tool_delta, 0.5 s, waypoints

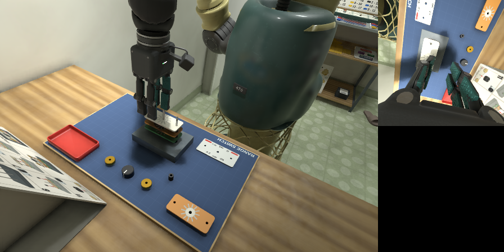R -53 323 442, 0 100 0, -52 0 -85, 38. Camera 1291, 6 65 76, 100 -10 0

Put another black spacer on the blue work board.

R442460509501500500500
